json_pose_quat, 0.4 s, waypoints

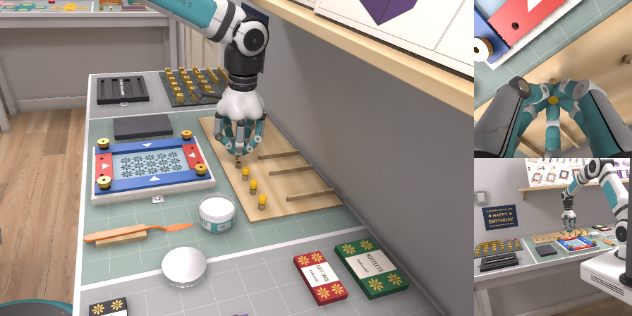R 640 -136 52, 0 0 -100, 96 -28 0, 9, tips 0 -12 145, 12 -4 146, 8 10 146, -7 10 146, -12 -3 146. Base. Camera 230 -668 462, 51 66 -55, 81 -58 6
{"arm": {"position": [0.640, -0.136, 0.052], "rotation": [0.000, 0.800, 0.600, 0.002], "gripper": 0.009, "thumb": [0.000, -0.012, 0.145], "index": [0.012, -0.004, 0.146], "middle": [0.008, 0.010, 0.146], "ring": [-0.007, 0.010, 0.146], "little": [-0.012, -0.003, 0.146]}, "base": [0.000, 0.000, 0.000]}

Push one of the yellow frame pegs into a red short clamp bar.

{"arm": {"position": [0.608, -0.086, 0.066], "rotation": [0.001, 0.743, 0.669, 0.002], "gripper": 0.035, "thumb": [0.000, 0.016, 0.121], "index": [-0.028, 0.009, 0.105], "middle": [-0.018, -0.024, 0.104], "ring": [0.018, -0.024, 0.105], "little": [0.029, 0.009, 0.105]}}
